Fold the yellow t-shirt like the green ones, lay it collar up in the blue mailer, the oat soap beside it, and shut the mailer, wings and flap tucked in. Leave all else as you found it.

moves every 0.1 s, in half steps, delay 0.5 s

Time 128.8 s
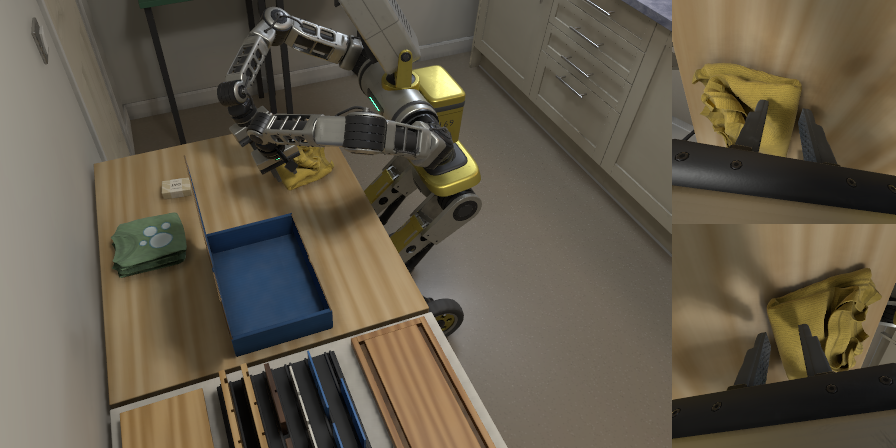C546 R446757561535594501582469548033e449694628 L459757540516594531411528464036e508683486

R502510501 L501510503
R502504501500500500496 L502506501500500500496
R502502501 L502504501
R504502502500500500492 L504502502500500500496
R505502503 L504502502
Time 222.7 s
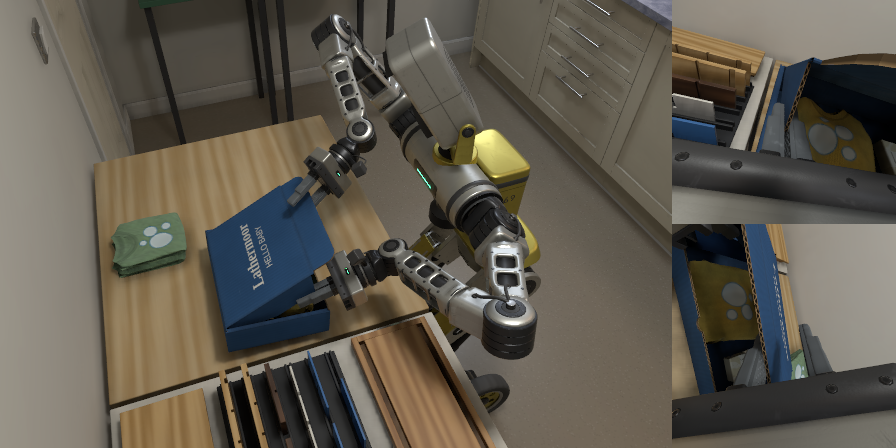C546 R471716465433541438458410486034e492670566 L473737419408524468467498594003e565706381

hold
L500500500500500500500
L500500500501500498500
L500498500501500498500e500488504
L502500501502498496500e498488504
L502500501500498496500
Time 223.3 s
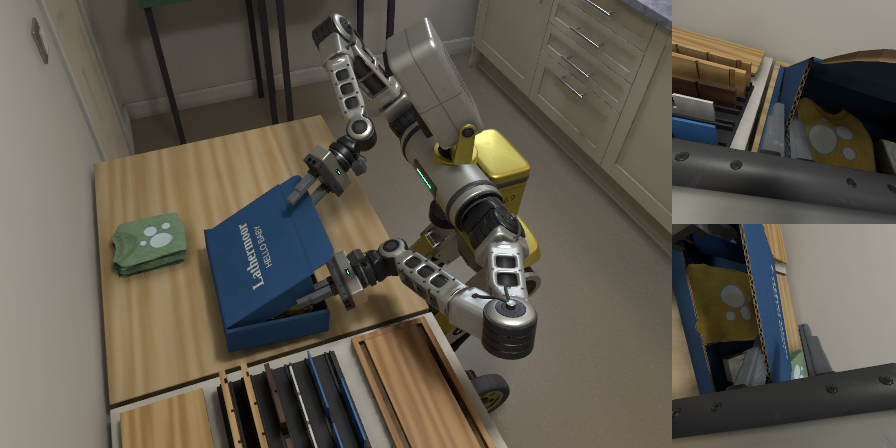C546 R471715465433541438458410486034e493670566 L473738419408525468467498594003e565706381

L500500500500500496500
L500498500502500496500
L500500500502500496500
L501500503502500496500
L501500503502500496500
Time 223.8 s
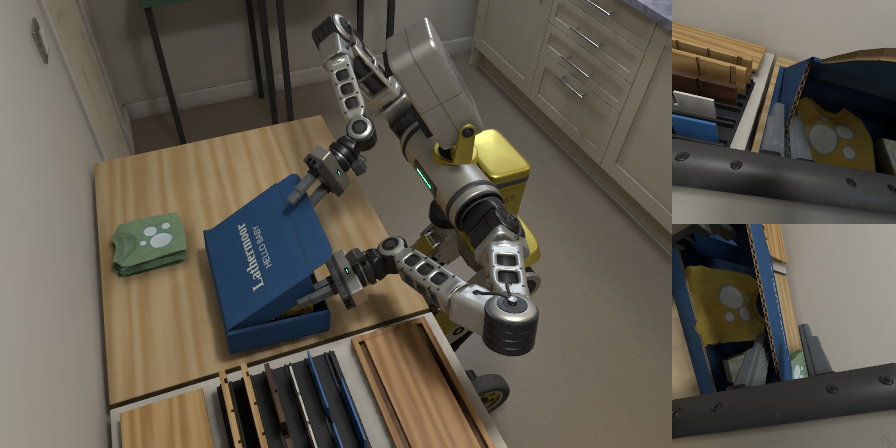C546 R471715465433541438458410486034e493670566 L473738419410529468466499594003e565704382

L502500501502500496500
L500500500503500495500
L500500500503500495500
L502500501502502496500
L502500501502502496500
